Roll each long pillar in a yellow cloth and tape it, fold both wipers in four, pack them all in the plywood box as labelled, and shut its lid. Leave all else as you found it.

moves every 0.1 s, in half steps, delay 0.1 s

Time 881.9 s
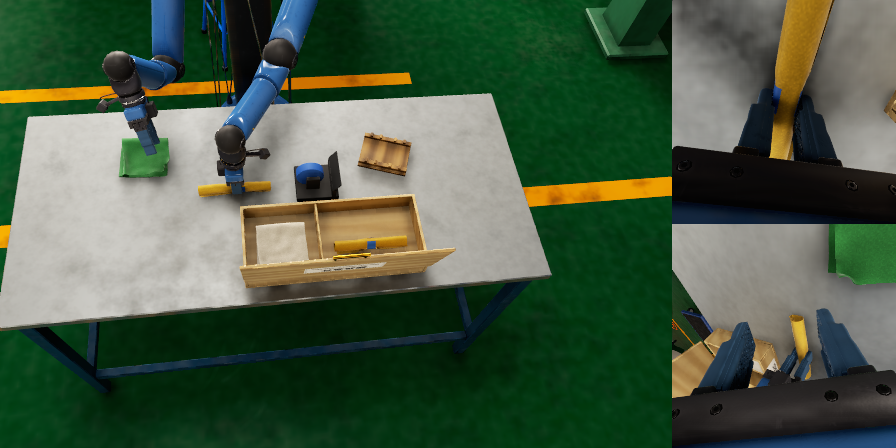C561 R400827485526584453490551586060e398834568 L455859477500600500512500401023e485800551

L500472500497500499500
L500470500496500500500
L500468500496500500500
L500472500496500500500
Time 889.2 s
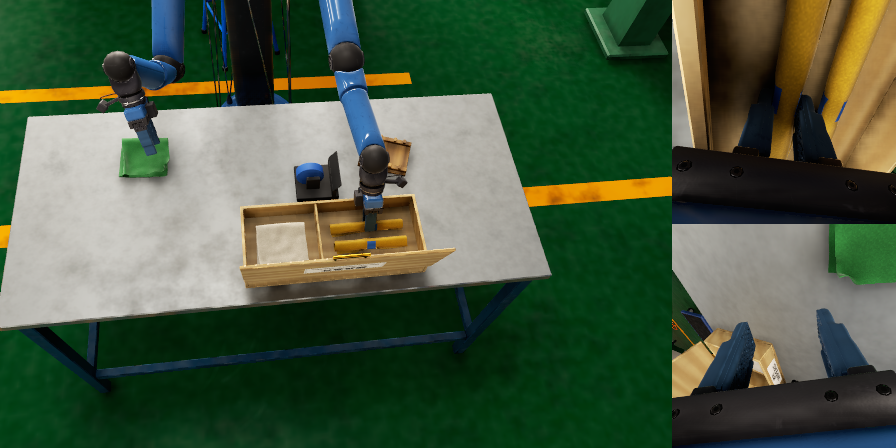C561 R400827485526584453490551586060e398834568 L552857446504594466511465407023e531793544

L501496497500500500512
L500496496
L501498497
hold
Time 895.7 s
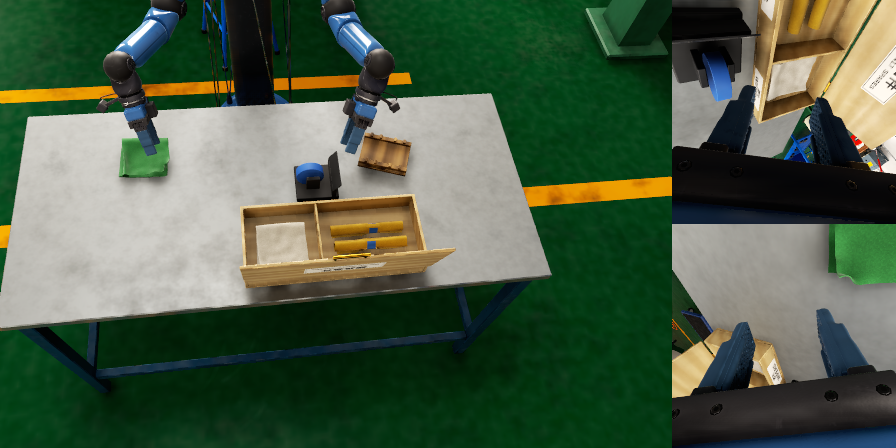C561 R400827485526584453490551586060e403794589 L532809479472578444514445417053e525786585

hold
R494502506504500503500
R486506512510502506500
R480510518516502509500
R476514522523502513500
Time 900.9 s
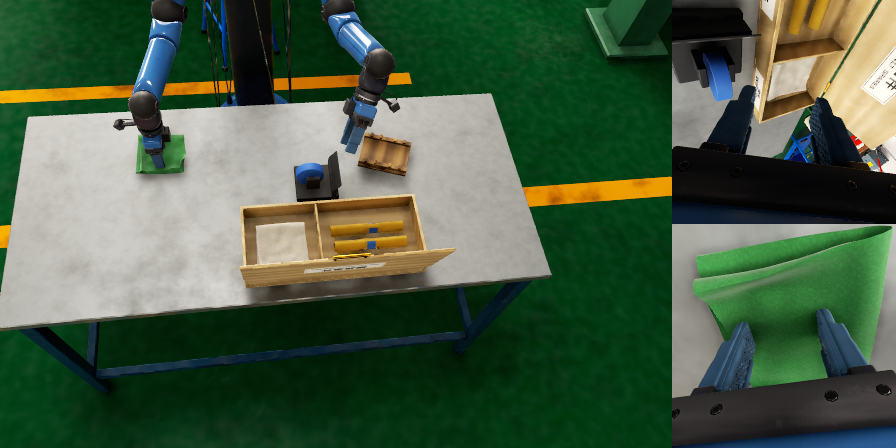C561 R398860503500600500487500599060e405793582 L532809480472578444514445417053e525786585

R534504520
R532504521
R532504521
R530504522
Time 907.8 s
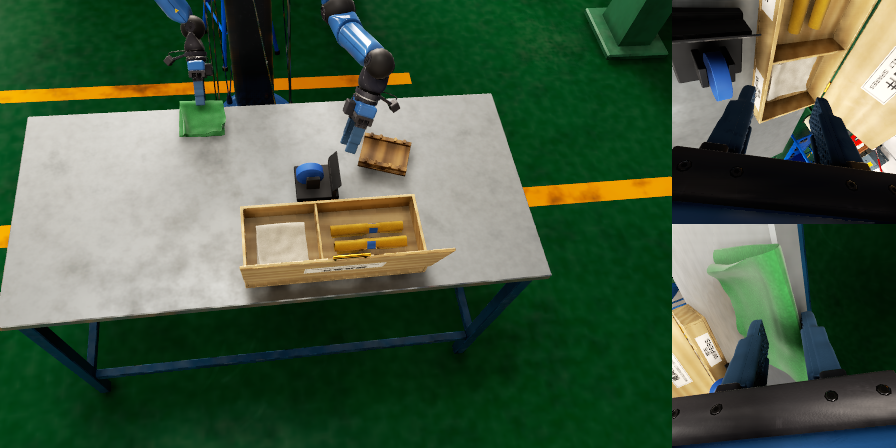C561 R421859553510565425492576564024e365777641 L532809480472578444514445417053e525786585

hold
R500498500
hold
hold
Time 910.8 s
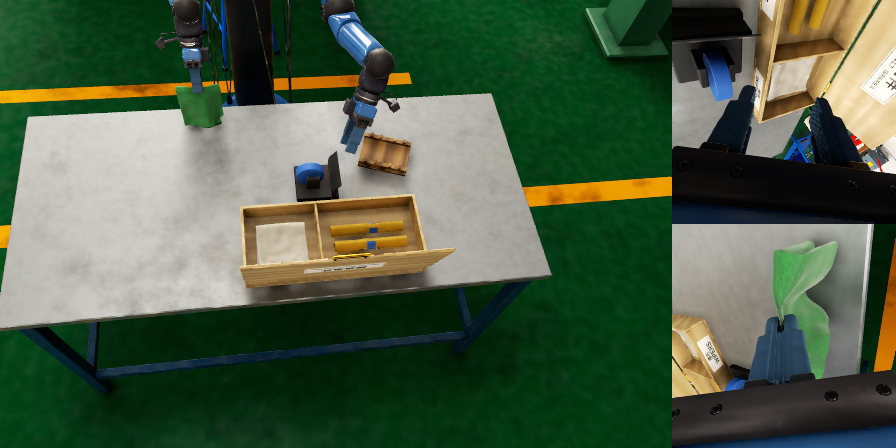C561 R425828538507587451488550586004e393787641 L532809480472578444514445417053e525786585

R512472464
R515476460500500500500
R517478459497500499500
R520478457496500500500
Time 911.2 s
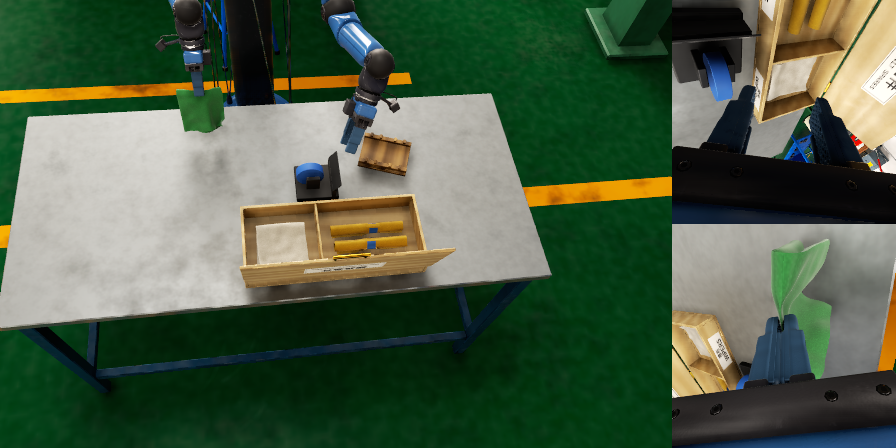C561 R428822530507587451488549586004e397791631 L532809479472578444514445417053e525786585

R522478456
R524480455497500499500
R525484454497500499500
R525484454497500499500
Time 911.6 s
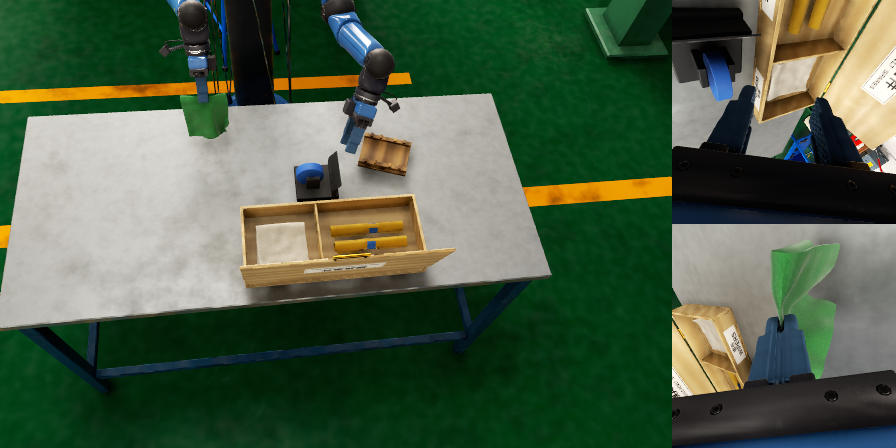C561 R433818520507586449489551585004e400794620 L532809480472578444514445417053e525786585

R526484456497500499500
R526486456496500500500
R524488455496500500500
R524488455496500500500
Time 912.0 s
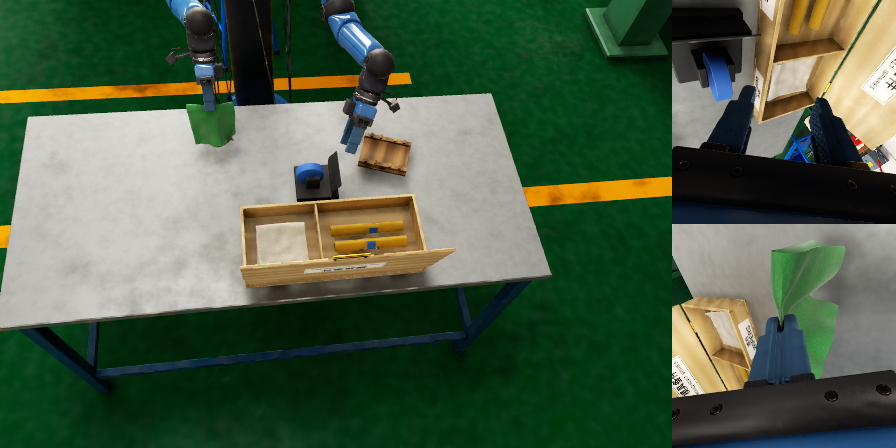C561 R439815510507584447489554584004e405795609 L532809479472578444514445417053e525786585

R526490456495500498500
R526490456495500498500
R526488456495500498500
R526488456495500498500
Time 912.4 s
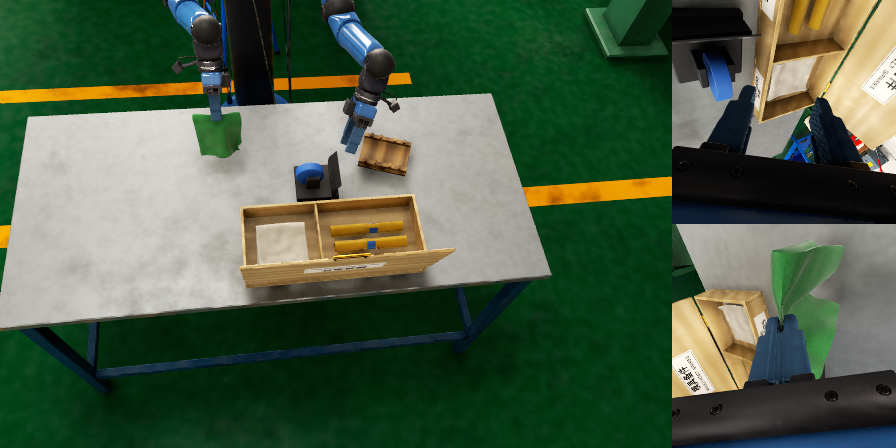C561 R445813500508582443489557581004e409795600 L532809479472578444514445417053e525786585

R525490457496500500500
R526492456496500500500
R529492457495500498500
R527492458495500498500
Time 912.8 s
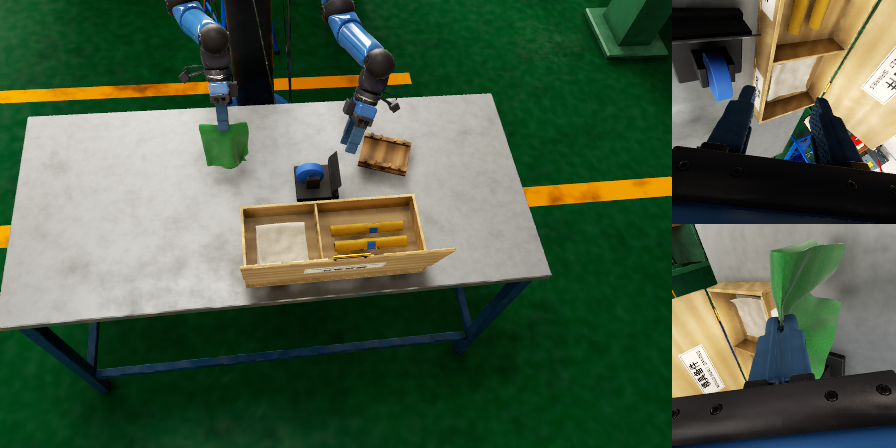C561 R451811490508580441490560579004e413794591 L532809479472578444514445417053e525786585

R526492456495502498500
R528492455495502498500
R529494457496500500500
R528496460494500501500
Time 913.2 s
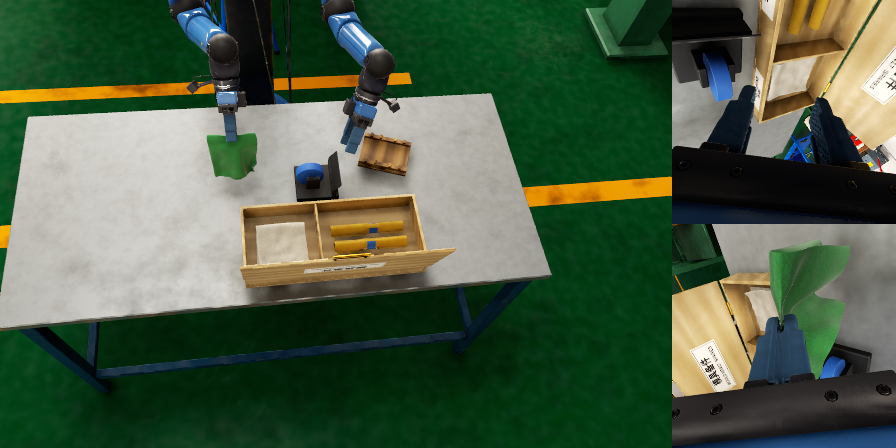C561 R457810480508578438491563577004e418792583 L532809479472578444514445417053e525786585

R523498467496500500500
R516498475497500499500
R507496487
R501498497
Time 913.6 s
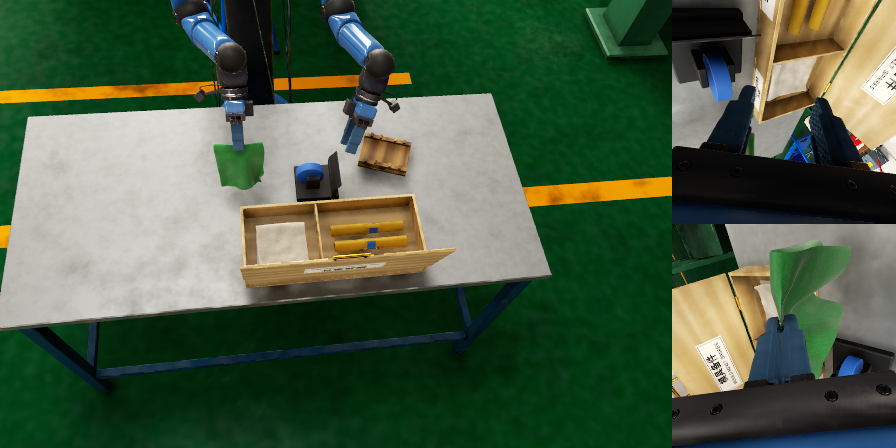C561 R461809475508576436491565576004e420791579 L532809479472578444514445417053e525786585

hold
hold
hold
hold
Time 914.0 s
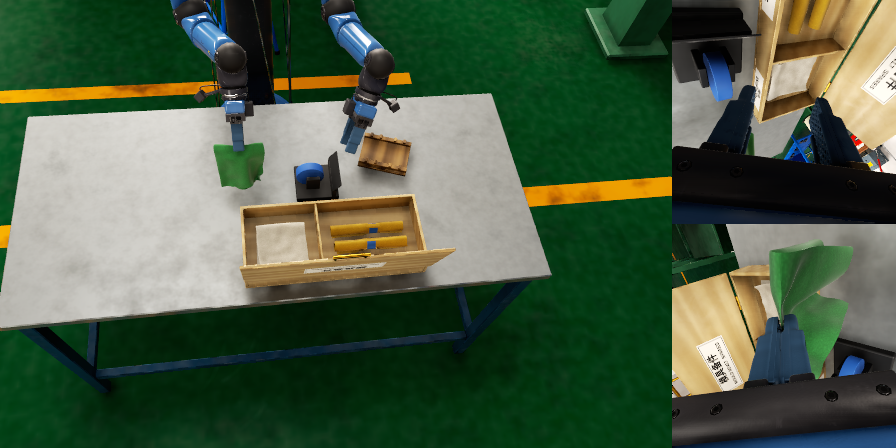C561 R461809475508576436491565576004e420791579 L532809480472578444514445417053e525786585

hold
Re500506500 L500498500e501506497
R501498502 Le501510497
Re503516496 Le502514495
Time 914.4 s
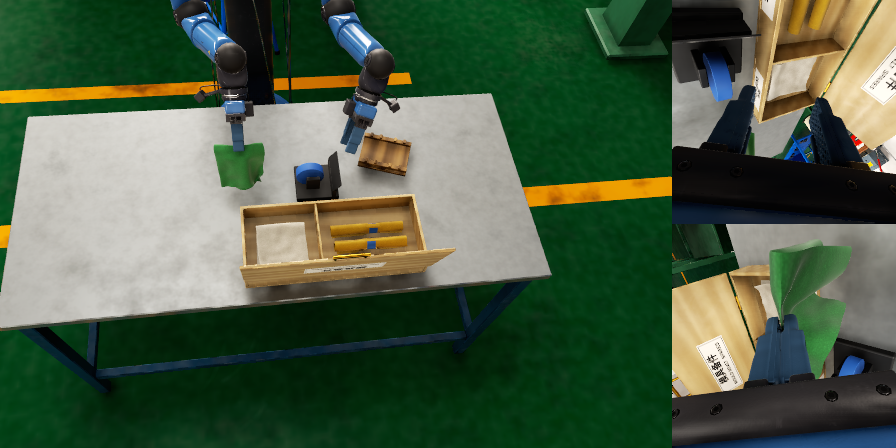C561 R461809475508576436491565576004e420792579 L532809480472578444514445417053e525787585

R500498500e502518495 Le502518495
Re503522494 Le503520494
Re504524491 Le502522492
Re506528490 Le503526489
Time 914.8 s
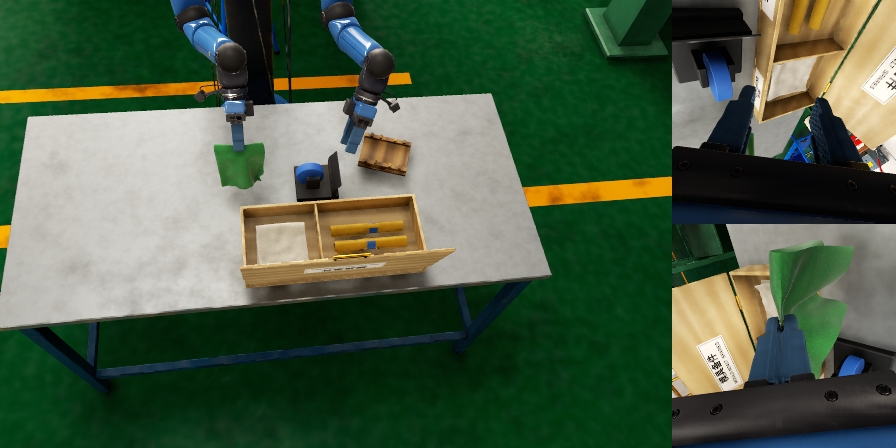C561 R461809475508576436491565576004e421796577 L532809479472578444514445418053e526792584

R500498500e505530488 Le503528489
Re507532487 Le504530486
Re508534485 L500496500e506532485
Re508534485 Le505532484
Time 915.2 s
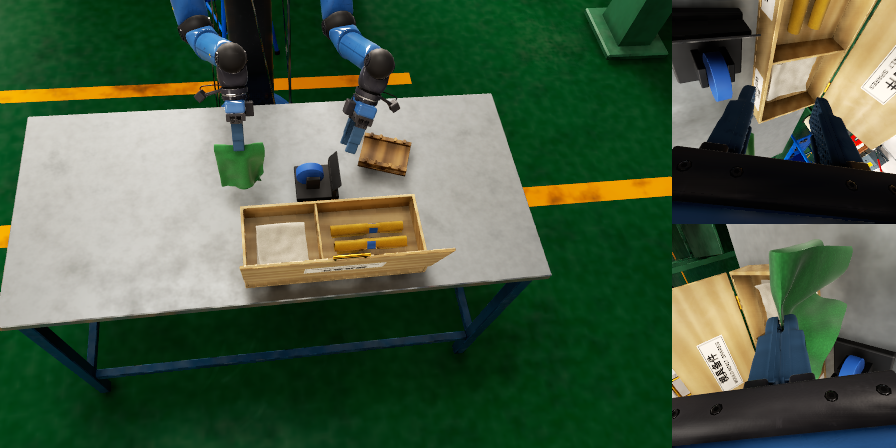C561 R461809475508576436491565576004e423803574 L532809479472578444514445418053e527798581

Re508532485 Le505530484
Re509532484 Le505530484
Re510532481 Le505530484
Re511532483 Le507530483
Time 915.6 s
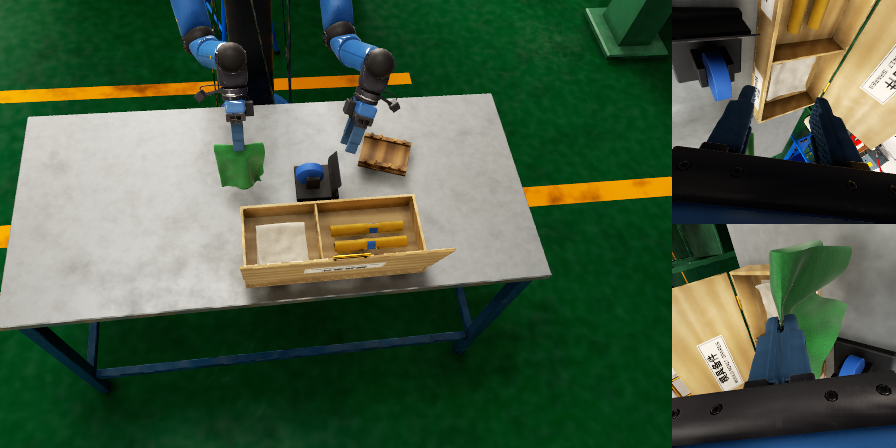C561 R461809475508576436491565576004e425810570 L532809479472578444514445418053e528805577

Re510530481 Le506528481
Re510530481 Le506528481
Re512528480 L498500501e506528481
Re510528481 Le506526481
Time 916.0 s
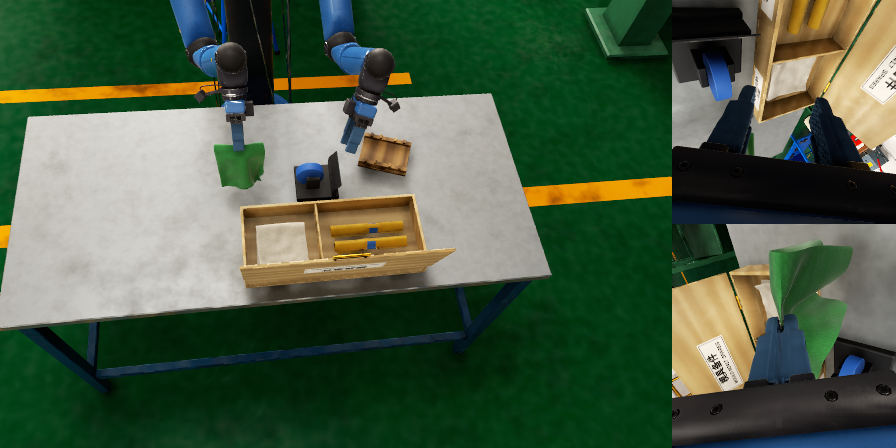C561 R461809475508576436491565576004e427817566 L532809479472578444514445418053e529811573

Re512526480 Le506526481
Re511526478 Le507524480
Re511526478 L500500500e507524480
R500500500e509522484 Le507520483
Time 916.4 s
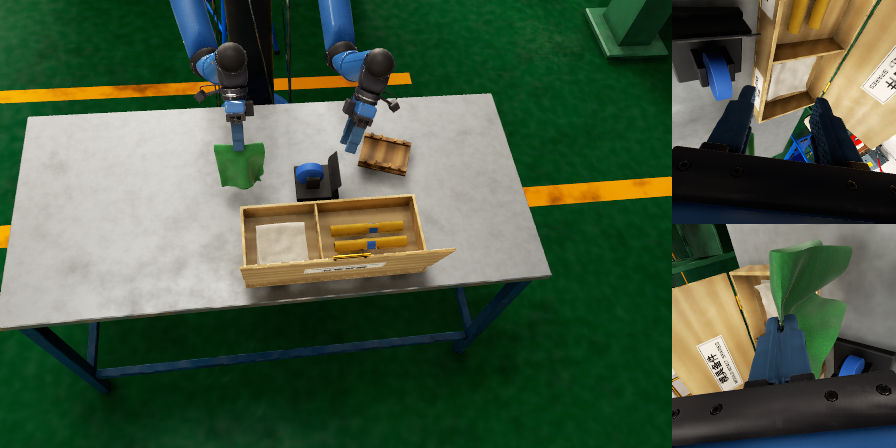C561 R461809475508576436491565576004e430822561 L532809479472578444514445418053e530817569

Re507518487 Le505516488
Re506514490 Le504512491
Re505510493 L501502502e502510492
Le502508495
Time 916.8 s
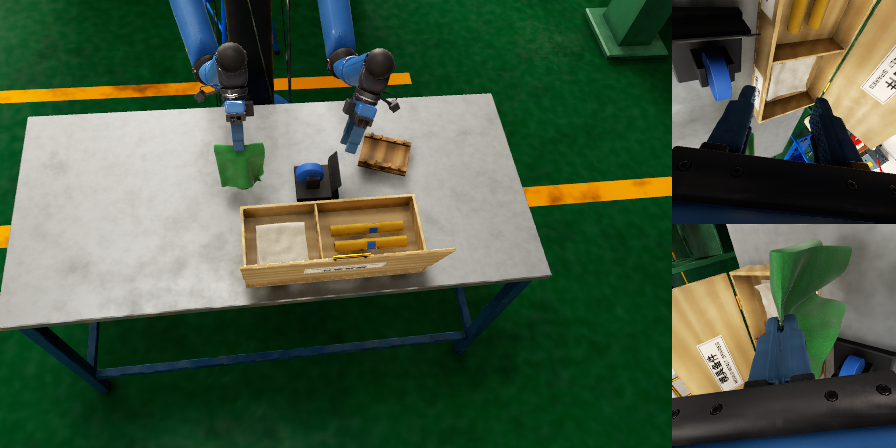C561 R461809475508576436491565576004e431825558 L532809479472578444514445417053e531820566

hold
hold
hold
hold
R505500493
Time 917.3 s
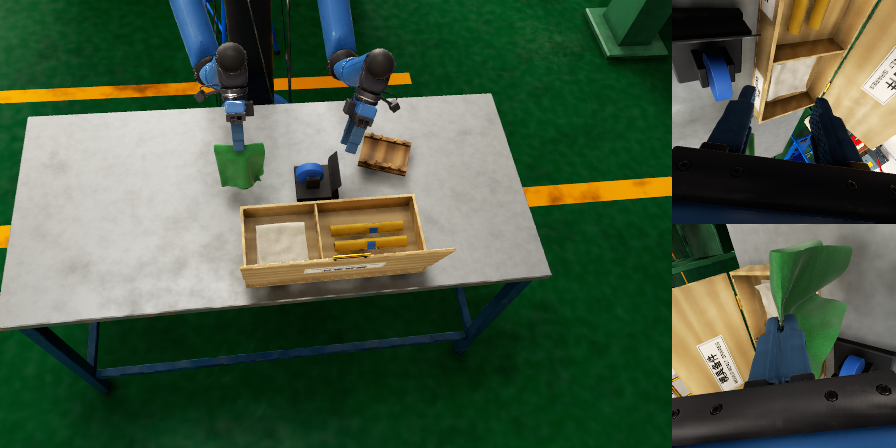C561 R461809475508576436491565576004e432825558 L532809480472578444514445417053e531820566

R513498482
R521498471497500499500
R526498463 L500500500
R528496460
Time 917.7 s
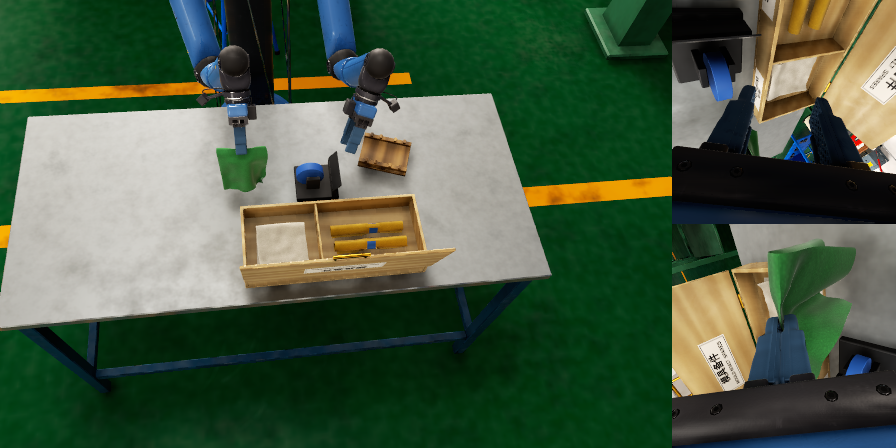C561 R464809470508576435491565575004e434823555 L532809480472578444514445417053e531820566

R527496458
R526496459
R526496461
R528498460
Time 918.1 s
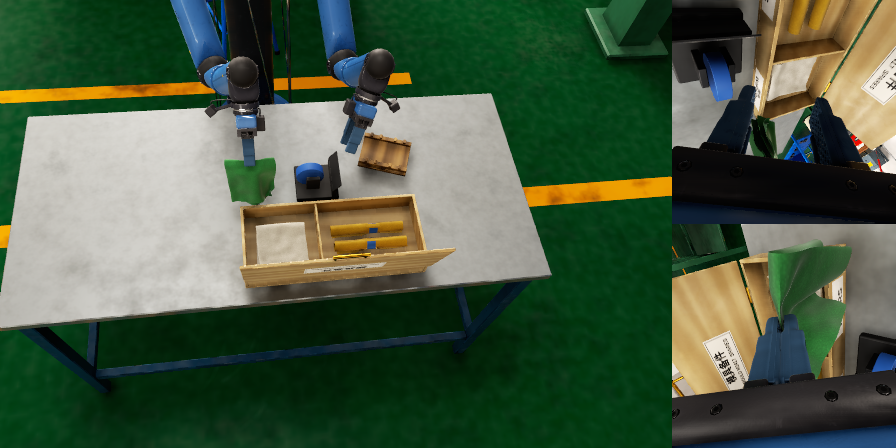C561 R470809460508576435491565575004e437817549 L532809480472578444514445417053e531820566

R526498459
R526498459
R526498459497500499500
R526500459
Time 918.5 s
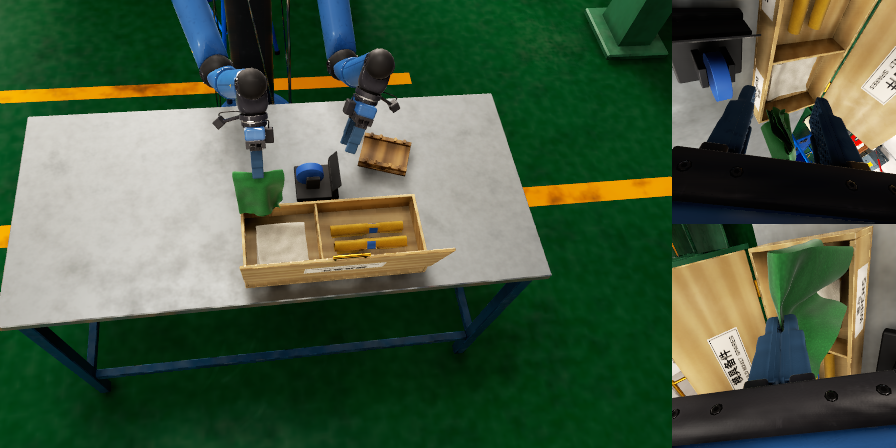C561 R476808451508576435491565575004e440811545 L532809480472578444514445417053e531820566

R524500460
R523500458
R523502458
R523506458
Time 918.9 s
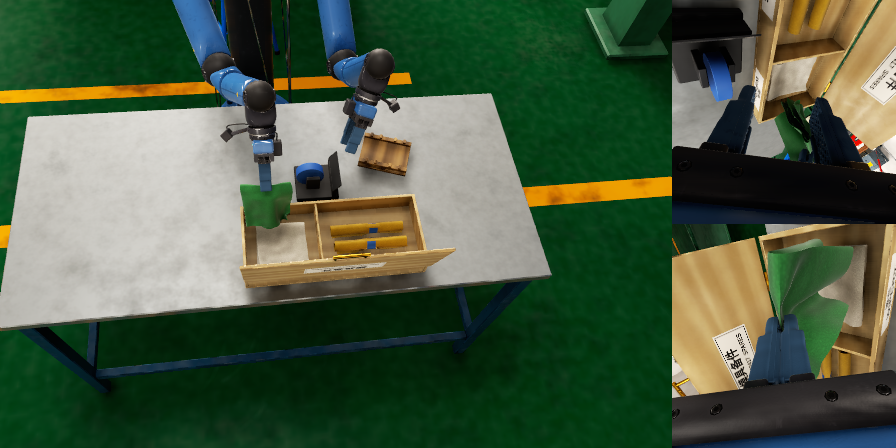C561 R481809442508575435491566575004e443804540 L532809480472578444514445417053e531820566

R523508458497500499500
R523510458
R521510459
R522510456
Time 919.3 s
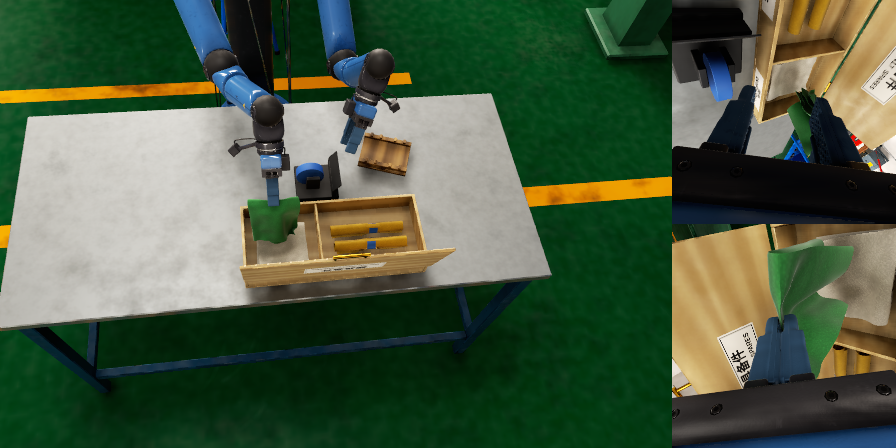C561 R487811432508575434491567574004e446795535 L532809479472578444514445417053e531820566

R520512457
R516510466497500499500
R511506478
R506502490
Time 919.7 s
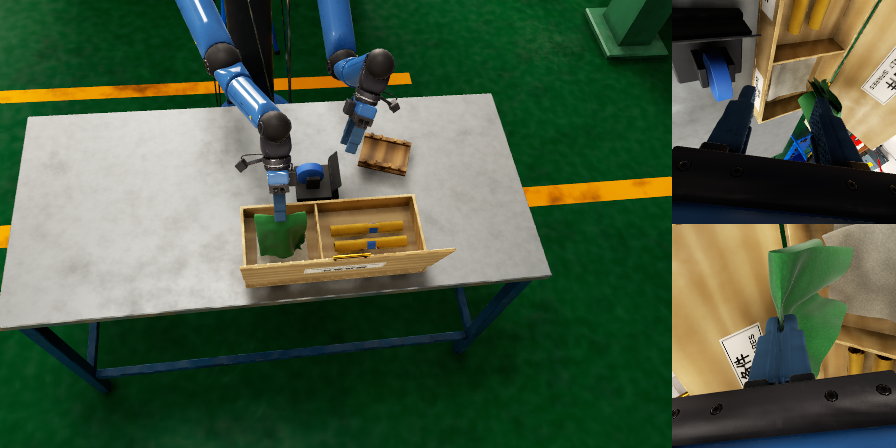C561 R491814424508574433491567574004e448786531 L532809479472578444514445417053e531820566

hold
hold
hold
hold
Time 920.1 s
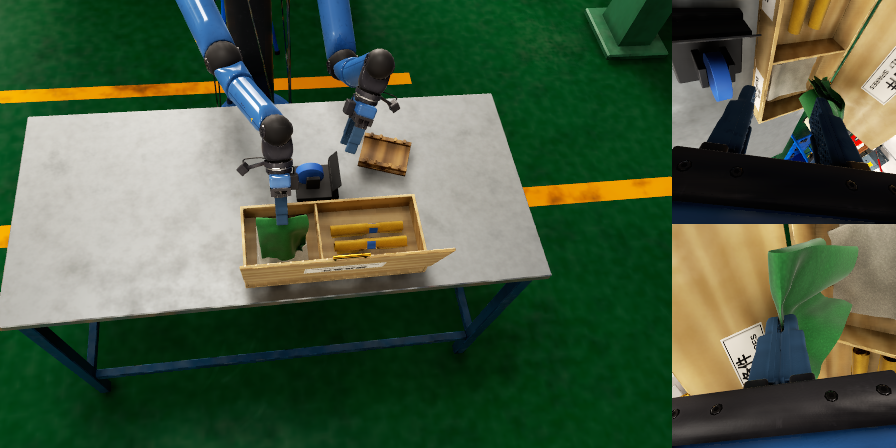C561 R491814423508574433492567573004e448786531 L532809480472578444514445417053e531820566

hold
hold
hold
hold
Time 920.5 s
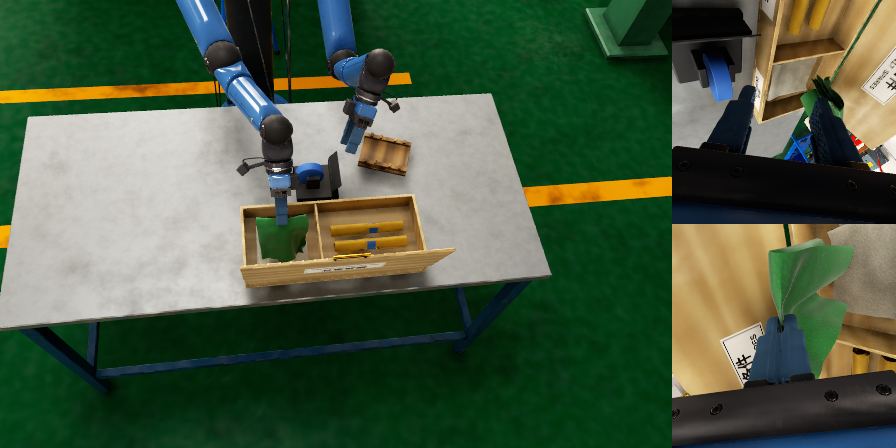C561 R491814423508574433491567573004e448786531 L532809479472578444514445417053e531820566

hold
hold
hold
hold
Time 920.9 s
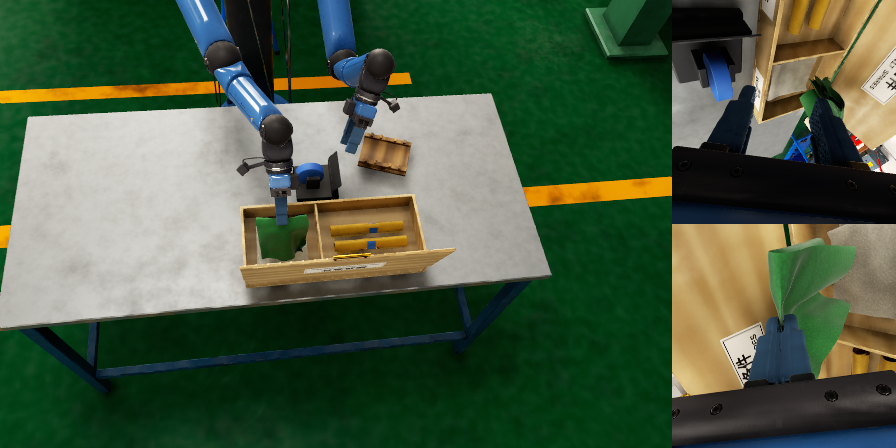C561 R491814423508574433492567573004e448786531 L532809479472578444514445417053e531820566

hold
R501502493497500499500
R502504487496500500500
R501508481491500500500
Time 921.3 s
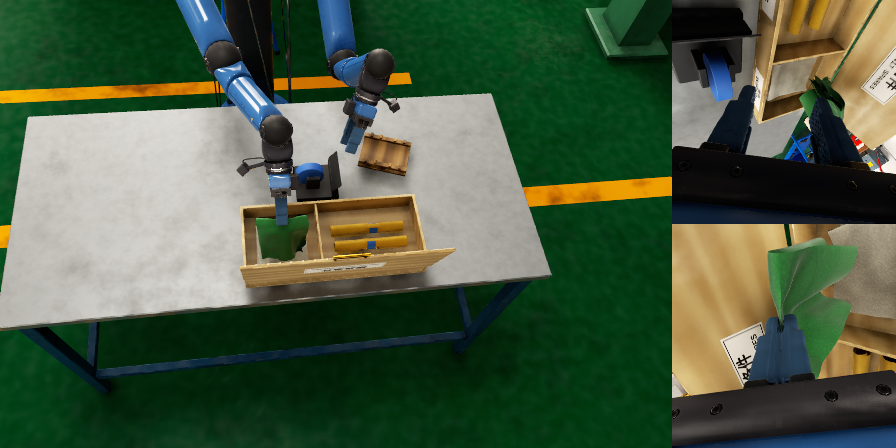C561 R491814422508573432492568573004e448784530 L532809480472578444514445417053e531820566

R502512478488500499500
R502514478487500498500
R503514480487500498500
R501516481488500499500
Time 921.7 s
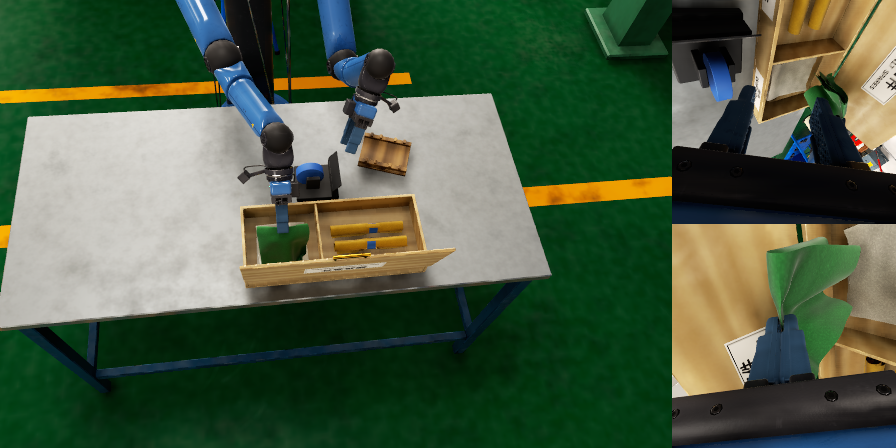C561 R492817417509567427492574567004e448784530 L532809479472578444514445417053e531820566

R502516483488500499500
R503518485488498499500
R503522489490498499500
R502522495492500498500
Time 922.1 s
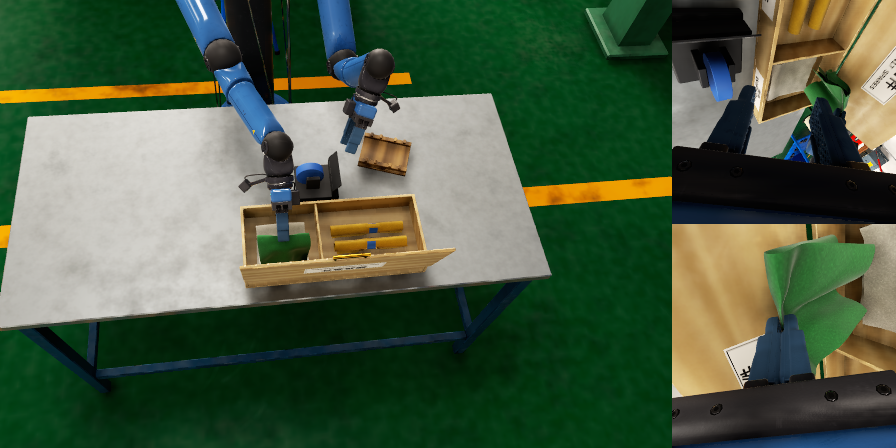C561 R492821414510561421492579561004e448783530 L532809480472578444514445417053e531820566

R500522500
R499520510
R496518518
R496518522
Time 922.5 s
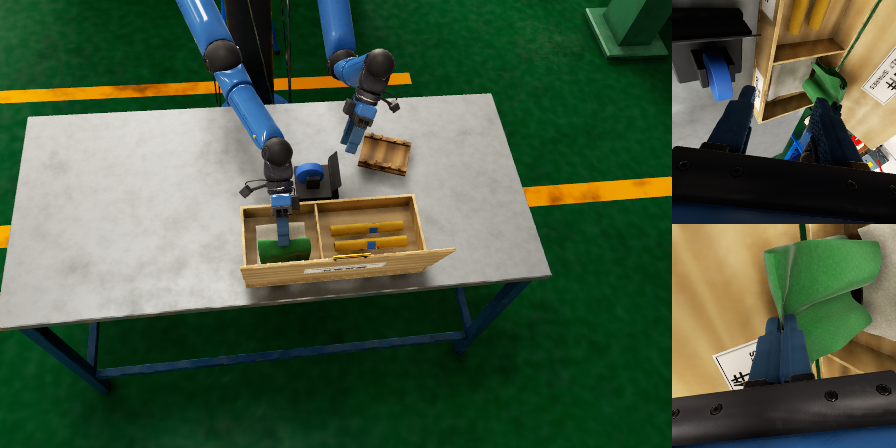C561 R492826415510559420493581559004e447788532 L532809479472578444514445417053e531820566

R499516523503500501500
R499518523504500500500
R496516522504500500500
R496516522504500500500
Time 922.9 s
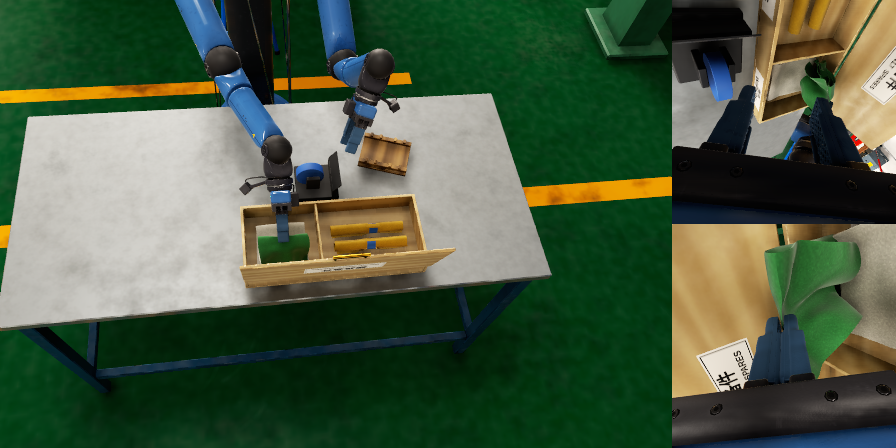C561 R492830419510561421493579561004e446796536 L532809480472578444514445417053e531820566

R498516522505500502500
R498516522
R496514522503500501500
R496512518504500500500
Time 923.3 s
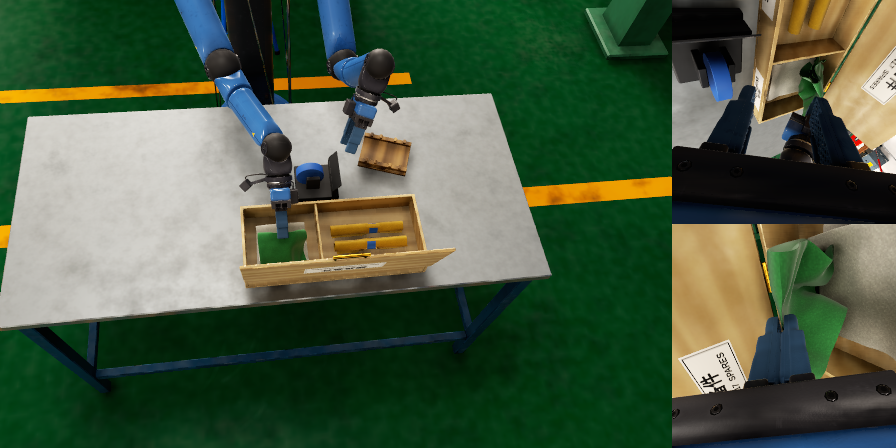C561 R491834424510563423492577563004e445801539 L532809479472578444514445417053e531820566

R498508513
R499504507
hold
hold
